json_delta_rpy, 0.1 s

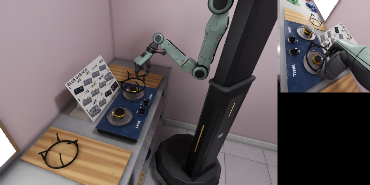R 338 295 208, 0 0 -100, 9 100 0, 31, tips 19 22 148, 19 89 150, 8 54 76, -13 52 68. Base. Camera -555 878 865, 67 -42 -61, -52 -85 1

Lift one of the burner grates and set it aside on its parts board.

{"arm": {"position": {"x": -0.8, "y": -0.5, "z": -8.9}, "rotation": {"roll": 1.1, "pitch": 0.1, "yaw": 0.1}, "grip": 0.13}}
